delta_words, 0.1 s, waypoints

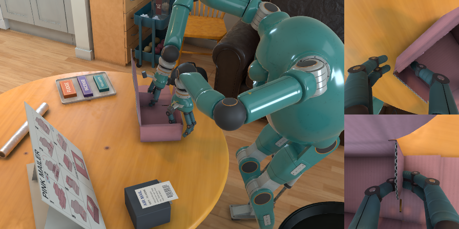R -54 952 1339, -33 93 -17, -19 12 98, 0, tips 0 -7 144, 12 8 145, -12 7 141. L 62 912 1126, -6 100 -6, -77 -1 64, 46, tips 0 28 146, 12 -38 147, -12 -32 147. Base. Camera 970, 2 60 80, 100 -4 0

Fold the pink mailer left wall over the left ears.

R right 3 down 21 away 5 tipaway 1 tipright 1t500511495i500493497m500499502 L left 54 down 3 near 13 tipnear 10 cw 38 tipleft 16 close 28t500486496i500514498m500517498 B500500500
